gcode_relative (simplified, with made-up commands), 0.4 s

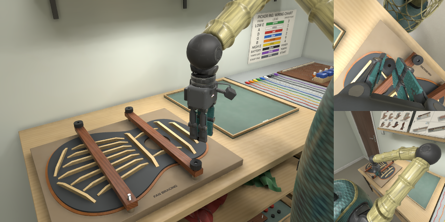R 457 63 123, 0 -2 -100, -26 97 -2, 28. Base. Camera 63 554 501, 66 -60 -45, -68 -73 -2

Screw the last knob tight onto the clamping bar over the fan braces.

G91 G1 X-4.7 Y91.5 Z-0.2 A-0.1 B0.1 C15.7 S0.0
